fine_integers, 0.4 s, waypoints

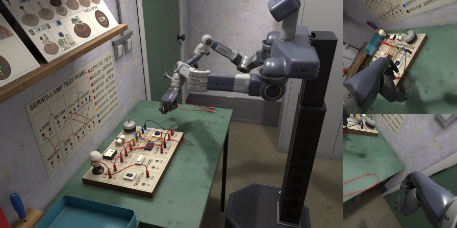R 554 -263 160, 0 0 -100, 90 43 0, 10, tips 17 29 106, 17 65 108, 6 44 74, -10 40 66, -22 39 59. L 568 123 108, -9 5 -99, -46 -89 0, 25, tips 16 -19 106, 16 -74 108, 6 -43 74, -10 -40 66, -21 -39 60. Base. Camera 122 1402 874, 28 -82 -50, -95 -30 -5
55377,-26273,15969,16777,26548,-61,1044,1733,2908,10610,1739,6518,10810,649,4384,7411,-982,4000,6578,-2174,3948,5944,56761,12325,10818,-30205,7438,1569,2451,1616,-1942,10624,1638,-7443,10774,639,-4344,7417,-998,-4013,6641,-2150,-3902,5964,0,0,0

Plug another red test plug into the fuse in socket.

55385,-26250,15961,16774,26543,-74,957,1694,2946,10622,1715,6503,10798,647,4394,7431,-987,4013,6568,-2153,3954,5924,52866,12593,8956,-31072,4310,132,2524,1661,-1915,10712,1689,-7482,10780,589,-4346,7425,-999,-3977,6629,-2099,-3920,5903,16,22,1
